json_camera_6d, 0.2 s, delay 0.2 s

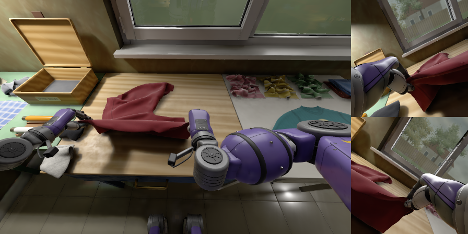R 63 22 452, 1 11 99, 3 -99 11, 0, tips 16 39 125, 19 53 126, 4 49 126, -12 47 122. L -371 17 500, 20 13 97, -1 99 -14, 0, tips 14 -38 125, 20 -52 126, 4 -48 126, -13 -47 121. Base. Head 0 53. Camera 1297, 0 -61 -79
{"right": {"position": [0.063, 0.022, 0.452], "rotation": [-0.999, -0.033, 0.015, 0.035, -0.993, 0.110], "gripper": 0.000, "thumb": [0.016, 0.039, 0.125], "index": [0.019, 0.053, 0.126], "middle": [0.004, 0.049, 0.126], "ring": [-0.012, 0.047, 0.122]}, "left": {"position": [-0.371, 0.017, 0.500], "rotation": [0.980, -0.017, -0.198, -0.010, 0.991, -0.136], "gripper": 0.000, "thumb": [0.014, -0.038, 0.125], "index": [0.020, -0.052, 0.126], "middle": [0.004, -0.048, 0.126], "ring": [-0.013, -0.047, 0.121]}, "base": [0.000, 0.000, 0.000], "head": [0.000, 0.919]}

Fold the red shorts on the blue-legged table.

{"right": {"position": [0.066, 0.083, 0.450], "rotation": [-0.998, -0.054, -0.014, 0.053, -0.995, 0.086], "gripper": 0.000, "thumb": [0.017, 0.063, 0.116], "index": [0.019, 0.039, 0.120], "middle": [0.005, 0.041, 0.122], "ring": [-0.012, 0.048, 0.122]}, "left": {"position": [-0.370, 0.072, 0.484], "rotation": [0.986, 0.003, -0.169, -0.025, 0.992, -0.127], "gripper": 0.000, "thumb": [0.017, -0.060, 0.116], "index": [0.020, -0.037, 0.120], "middle": [0.005, -0.041, 0.122], "ring": [-0.013, -0.047, 0.121]}, "base": [0.000, 0.000, 0.000], "head": [0.000, 0.918]}
